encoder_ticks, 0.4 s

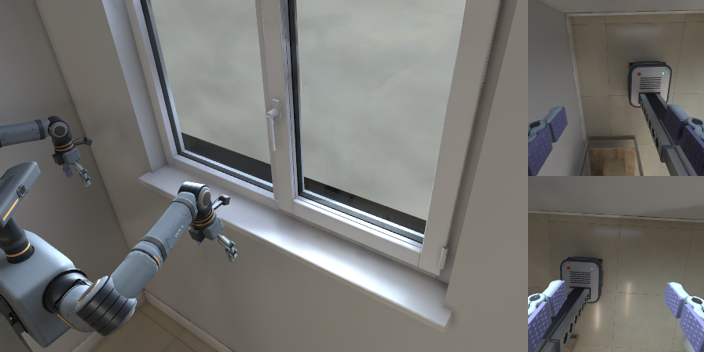R joints 15 129 111 131 -81 14, 406 -370 1347, 18 3 -98, 4 -100 -3, 106. L joints 4 145 111 144 -77 12, 401 338 1322, 0 0 -100, 0 -100 0, 106. Torso joints 832. Camera -146 -1064 2209, 61 54 -58, 61 -79 -9
2224,3520,3314,3537,1124,2211,106,2094,3699,3306,3691,1170,2182,106,832

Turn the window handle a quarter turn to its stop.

2403,3231,3290,3298,1064,2210,106,2090,3703,3304,3692,1173,2181,106,832
